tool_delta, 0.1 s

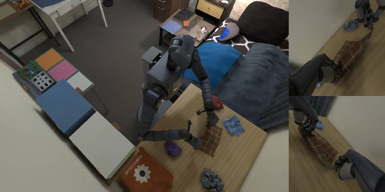R 345 1218 191, 5 100 -2, 94 -5 -34, 0, tips 14 52 119, 21 56 125, 4 54 124, -13 51 122, -27 53 109. L 489 1248 346, 2 100 -3, -50 4 87, 0, tips 17 -52 120, 19 -58 126, 3 -52 124, -13 -49 121, -27 -51 109. Base. Camera 1310, -3 90 44, 100 3 0

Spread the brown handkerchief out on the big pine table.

R497518501501500498500t504516491i499483493m500493497r500501500l500500500 L495494499499500499500t503481489i501522491m501507497r500500500l500500500 B500500500
